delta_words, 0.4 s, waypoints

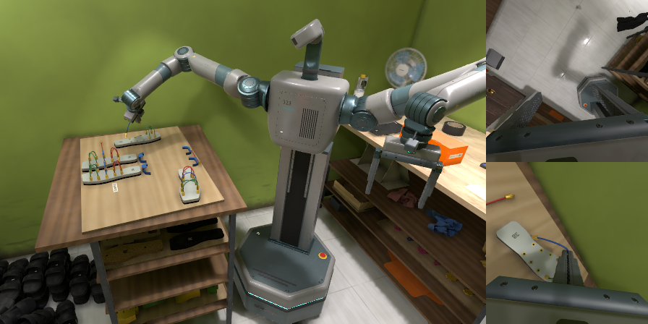R -540 697 1596, -16 70 69, 39 -60 70, 2. L 451 514 721, 0 100 0, -91 0 42, 128. Base. Camera 833, 2 51 86, 100 -4 0

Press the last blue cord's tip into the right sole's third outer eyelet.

R right 4 down 14 away 3 tipnear 8 tipleft 9 close 2 L right 0 B500500500
